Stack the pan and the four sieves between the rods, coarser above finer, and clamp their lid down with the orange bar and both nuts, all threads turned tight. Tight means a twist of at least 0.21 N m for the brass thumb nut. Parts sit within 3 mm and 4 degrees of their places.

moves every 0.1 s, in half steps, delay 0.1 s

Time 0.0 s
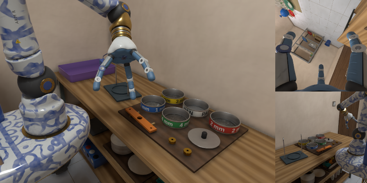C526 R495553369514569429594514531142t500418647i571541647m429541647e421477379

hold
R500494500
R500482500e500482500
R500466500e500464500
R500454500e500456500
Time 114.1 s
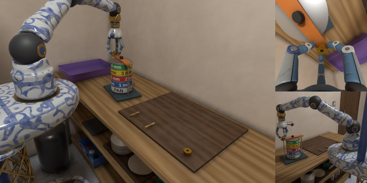C526 R468575553499600501413498549038t500473647i524514647m477514647e424497486

R502500500500382498500
R498498500500412498500t500505500i495497500m505497500
R500498500500460500500m501499500
Rt500505498i493495497m508496497
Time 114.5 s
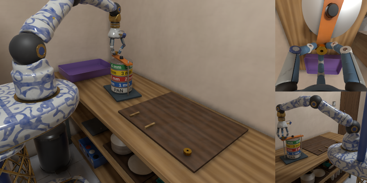C526 R468575553499600501402499479030t500478647i520512647m479511647e427496484

Rt500510495i485490491m516492492
Rt500516491i477486485m524487486
R502498498500532500500i477486486
R502498498500580500500i477486486m524488486
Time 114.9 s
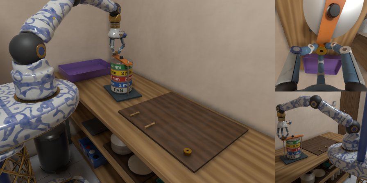C526 R468575553498600501402498481025t500482645i518511646m480510646e428496484

R502496498500610500500t500514493m523487486
R502496498500618500500i477487486e480508510
R500496498500620500500
R500496498502620500500
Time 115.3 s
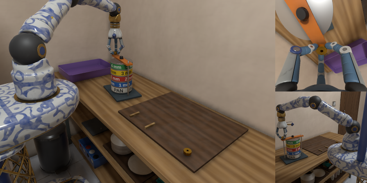C526 R468575553499600501417498556024t500482645i518510646m481511646e425497486

R500496498502620502500
R500496498500620502500e482512510
R500496498500620502500
R500496498500618500500
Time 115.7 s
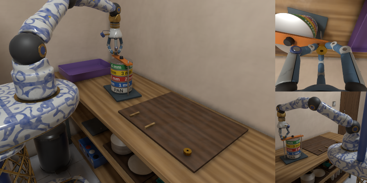C526 R468575552498600501493499600024t500482645i519510646m482510646e421499487

R500496498500618500500i475489486
R500496500500618500500e482516510
R500496500502620500500
R500496500502620500500m521486487
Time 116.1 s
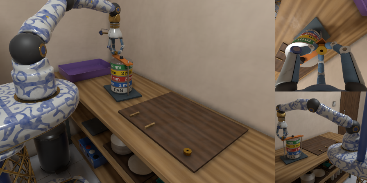C526 R467576552499600501573501568024t500482645i519510646m482510646e417502490

R500496500502618502500
R500496500500618502500e487518509
R500496500500620500500
R500496500500618500500
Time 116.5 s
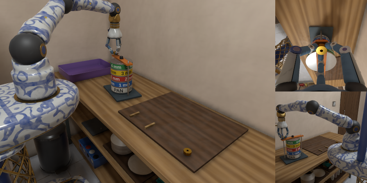C526 R467576553498600501599502485024t500481645i518510646m481509646e415505491

R500496500502618500500
R500496500502620500500
R500496500500620500500e491516506
R502496500500618502500i477490487m521488488
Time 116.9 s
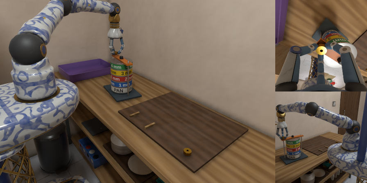C526 R468576553499600501550502413024t500481645i518510646m481509646e413508493

R502494500502618502500t500507497i488495495m510494495
R500496498502618500500t500499500i500499500m501500500e491514508
R500496498500588500500i501500500m499500500
R500496498500540500500t500499500i501501500m499500500
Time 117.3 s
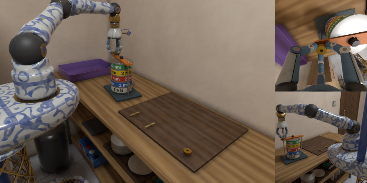C526 R468576553498600501467501406027t500480646i520510647m480510646e411511494

R502498498500510500500t500499499i501501499m498501499
Rt500497500i502502500m497502500
R500500500i503502500
Rt500498500m498501500
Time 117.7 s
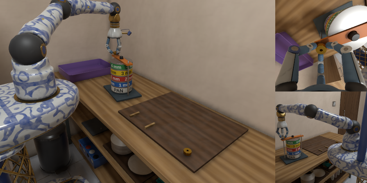C526 R468575553498600501458501409032t500477645i521512646m478511646e411511494

R500500500500468500500t500498500i502501500m499501500
R500500500498420500500t500498501m499502500
R500500500498390498500t500497501i501501500e505490497
R502498500500382498500
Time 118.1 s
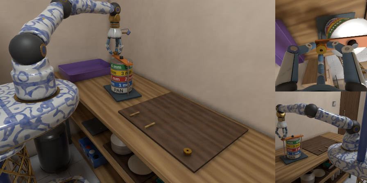C526 R468575553498600501496501400036t500475646i523513647m477513646e412511494

R500500498500382500500
R500500498500382500500e507488494
R500498500500382500500
R500498500500382498500
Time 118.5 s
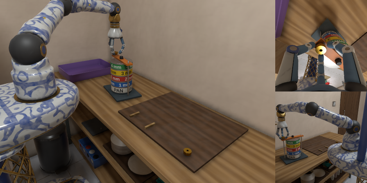C526 R468575553498600501575502434038t500473646i524514647m476513646e413508493

R502498500500382498500e509486494
R500500498498382500500
R500500500498382500500
R502500500500380500500e511488494
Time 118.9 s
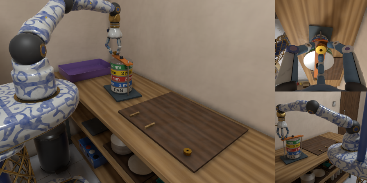C526 R468575553498600501599501516039t500473646i524514647m476513646e415505491

R500500498500380500500
R500500500500382498500
R502498500500382498500
R500498500500382500500e513492493
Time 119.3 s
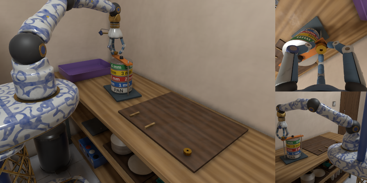C526 R468575553499600501548500587039t500473646i524514647m476513646e418502489

R500500498498382500500
R500500498498382498500
R502498500500382498500
R500500500500382500500
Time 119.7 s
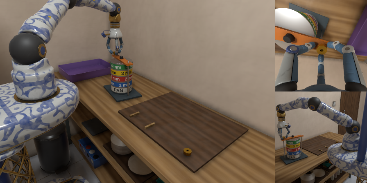C526 R468575552498600501462499593039t500473646i524514647m476513646e421499488

R500500500500382500500e513494493
R500500500500382498500i499500500
R500500498500382498500t500504500i496497500m504498500
R502500498500382500500
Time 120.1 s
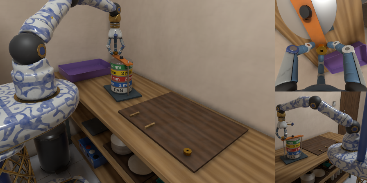C526 R468575553499600501404498529038t500473646i523514647m476513646e425497486

R502500500500412500500t500504500i496497500
R500498500500460500500t500504500i495497500m504498500
R498498500500490500500t500504500m500501500
Rt500501500i498500499m501500499
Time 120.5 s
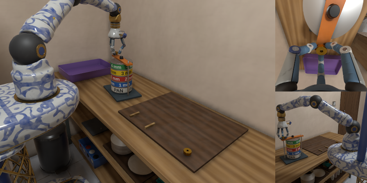C526 R468575552498600501402499478029t500478646i519510647m479511647e428496484

Rt500504498i492496496m508496497
R500500498500532500500t500509495i486492492m515492493
R500500498500580500500t500507497i489494495m512493495e481504508
R500498498500610500500t500508497i487494494m512492494
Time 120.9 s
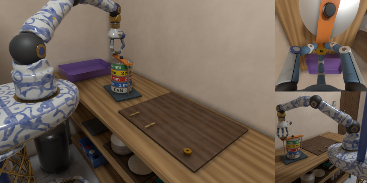C526 R468575552498600501400498495025t500481645i517508646m481512646e428496484

R498498500500618500500t500509496i485495492m514489492
R498498500500618502500t500511495i482494491m516488491
R498498500500618502500t500513494i479493489m518486489e480512510
R500498500500618500500t500515493i477492488m520485488
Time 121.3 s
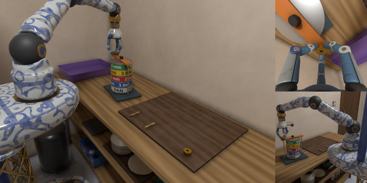C526 R467576552498600501433498574024t500481645i518507646m482512646e423497486

R500496500500618500500t500515492i476492487m521484487
R500496500502620500500
R500496500502620500500i476493487
R500496502500618502500e486516509
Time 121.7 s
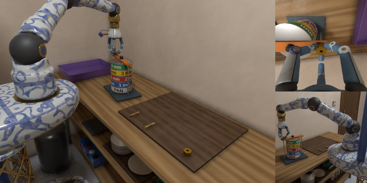C526 R467576552499600501516499599023t500481645i517507646m481511646e419500488

R500496502500618502500
R500496500500618500500
R500496500502618500500
R502496500502618502500e487516509
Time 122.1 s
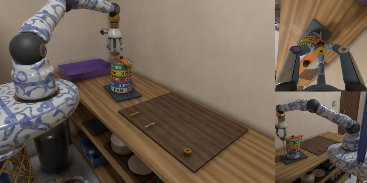C526 R467576553499600501587501550023t500481645i517508646m481511646e417503490

R502496500502620502500
R500496500500620500500i476494487m521484487
R500496498500618500500
R500496498502618502500
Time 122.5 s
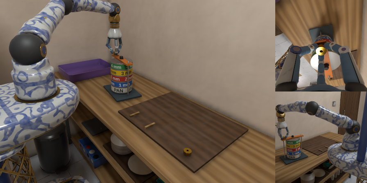C526 R468576553499600501593502464023t500481645i516508646m481511646e414506492

R500496498502618502500e489514508
R499496496500618500500
R499496496500620500500t500514493i478492487m521485487
R497496496502620502500t500507497i488497495m510492495
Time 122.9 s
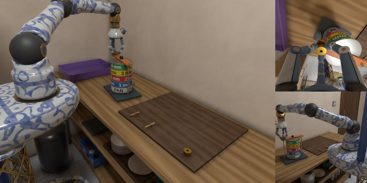C526 R468576553499600501531501405023t500481645i516508646m481511646e413509493

R497496496502618502500t500499500i500501500m500500501e491514506
R498496498500588500500i500501500m499500500
R496496501500540500500t500499500i501502500m498501500
Rt500499499i500502499m498501499
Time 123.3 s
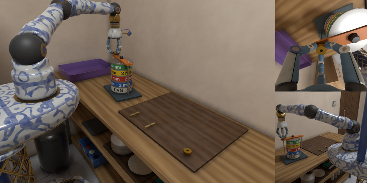C526 R468575553499600501460500408027t500479645i520508647m480512647e411512494

R500500498t500497500i501502499m497502500
Rt500497500m498501500
Rt500498500i500502499
R500500500500468500500i500501500
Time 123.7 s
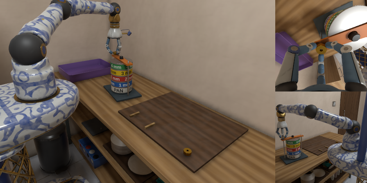C526 R468575553498600501459501409032t500476645i521510646m478513646e411512494

R500500500500420498500
R500500500500392498500t500501500
R500498498498384500500t500499500i502502500e507490496
R502498500498380500500t500498501m499501500
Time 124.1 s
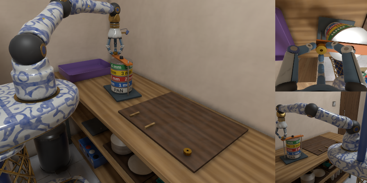C526 R468576553498600501518502402033t500476645i521511646m478513646e412510494

R502500500500380498500t500497501
R500500498500380498500i502501501
R500498498500382500500t500498501i501501501e507488494
R502498500500382500500
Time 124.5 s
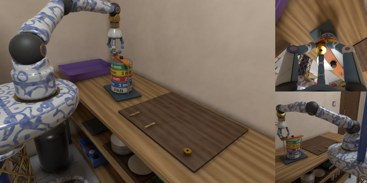C526 R468576553499600501588502453037t500474646i523513646m477514646e414507492

R500500500500380500500
R500500500498380498500
R502498500498382498500e511492494
R500500500500382500500
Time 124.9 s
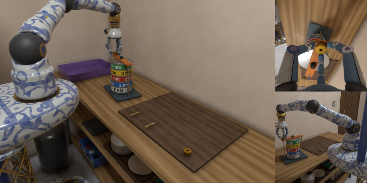C526 R468576553499600501592501540039t500472647i524514647m477514646e416504491

R500500498500380500500
R502498498500380498500
R500500500500382498500e511490494
R500500500498382500500
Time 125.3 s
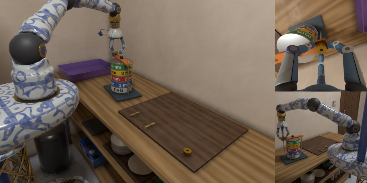C526 R468575553499600501526499597039t500472647i524514647m477514646e419501489

R500500500498380500500
R502498500500380500500
R500498498500382498500e511490492
R500500498500382498500
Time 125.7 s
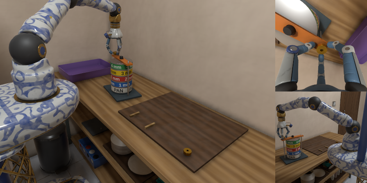C526 R468575553498600501441498581039t500472647i524514647m477514646e423499487

R498500500500382500500t500501500
R502500500500380500500t500505500i496497500m503498501
R502500500500382498500t500505500e513492493
R500500500500412498500t500505500i495497500m504498500
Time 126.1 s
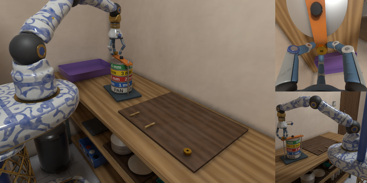C526 R468576552498600501400498504035t500475647i522513647m478513647e426497485

R500500500500460500500t500505500i495498500m505497500
Rt500501499i498500499m502499499
Rt500505497i493496496m508495496
Rt500510495i485491492m516491492
R500498498500528500500t500516492i478487487m523487487
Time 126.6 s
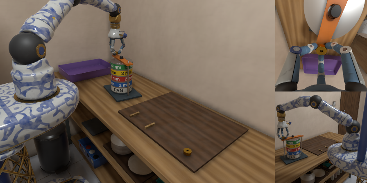C526 R468576553498600501403499476028t500480646i519511646m480512647e428496484

R500498498500574500500t500516492i477487486m523486486
R500498498500602500500m523486486
R500496498500608500500i477489487e479508508
R500496498500610502500
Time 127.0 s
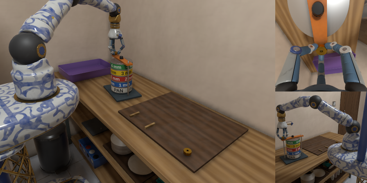C526 R468576552499600501402498521024t500482645i518509646m481511646e426497485

R500496498500610502500
R500496500500610500500
R498496500500610500500e478510511
R498496500502610500500
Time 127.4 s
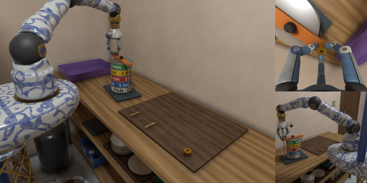C526 R467576552498600501449499586024t500482645i518509646m482511646e422499487

R500496500502610500500
R500496500500610502500
R500496500500610502500
R500496500500610500500e484516510
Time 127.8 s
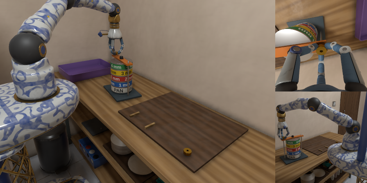C526 R467576552498600501530500596024t500482645i518509646m481511646e418501489

R500496500500610500500i476490486
R500496500502610500500
R500496500502610500500
R500496500500610502500e489518508
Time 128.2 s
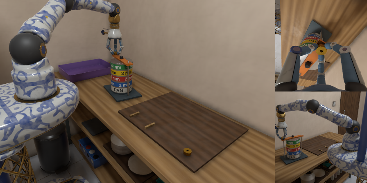C526 R467576553498600501590501543024t500482645i518510646m481511646e416504491

R500496500500610502500
R500496498500610500500
R500496498502610500500
R500496498502610500500
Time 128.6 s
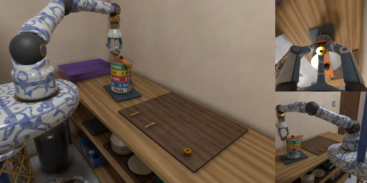C526 R467576553498600501593502462024t500482645i518510646m481511646e414507492

R500496498500610500500e491514506
R500496498500610502500
R500496498502612502500t500514493i477490487m521486487
R497496496500612500500t500507497i488495495m511493495e491514506
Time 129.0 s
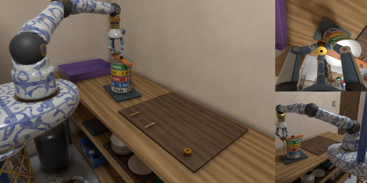C526 R468576553498600501535501406024t500482645i518510646m481511646e413510494

R498496498500610500500t500500499i500500501m501500500
R498496498500580500500t500499500i501501500m499501500
R498496498500536500500t500499500m498501500
Rt500499500i501501499
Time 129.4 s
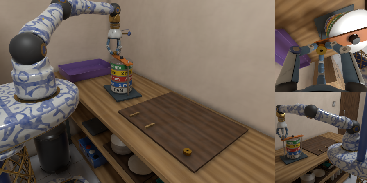C526 R468576553499600501461500408028t500479645i520510647m481512647e411512494

Rt500498499i502501499m497501500
Rt500497499i502502499
Rt500500499i499500500m500500499
R500494500t500495501i504503500m496502500
R500482500t500495501
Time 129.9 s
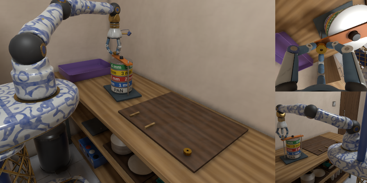C526 R468576553499600501458500409033t500477645i522512646m478513646e411512494

R501464496t500494502
R504448491500496500500
R512448479500490500500i501501501
R519462463500486500500t500499500e496476491
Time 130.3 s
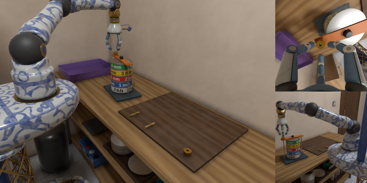C526 R468567552499600501460501408042t500471647i525514646m475515646e412509493

R531478443500480500500
R541490422498472500500
R552498406498468500500
R558500394498466498500e502466481
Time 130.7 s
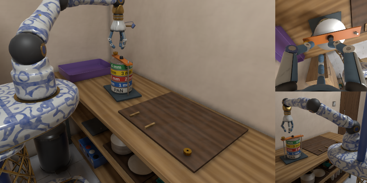C526 R476563538498600501477501403043t500470646i526515647m475515646e411502490

R559502390498464498500
R559506390498462498500
R561512387496462501500
R559518388496462501500e535478481
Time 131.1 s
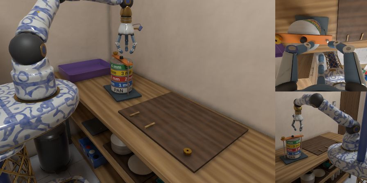C526 R488565514499600501504501400043t500470646i526515647m475515646e413494485

R559524390498462498500e537482482
R557528390498462498500e545484481
R557532392498464500500e553488479
R556538395498464500500e557494480
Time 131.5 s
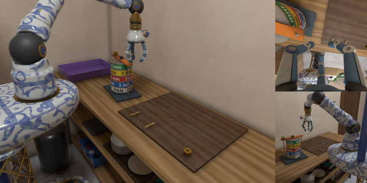C526 R501570490498600501532501405043t500470646i526515647m475515646e422489480

R554544395498462498500
R554546397498462498500
R555548399498462500500
R552552397498462500500e574516473
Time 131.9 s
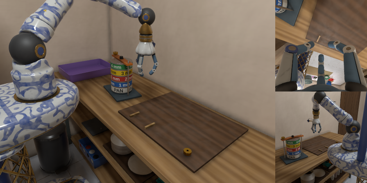C526 R513580468499600500557501418043t500470646i526515647m475515646e436488475

R552552397498462498500
R551552400500462498500
R553552399500462500500
R553552399498464500500e578532453
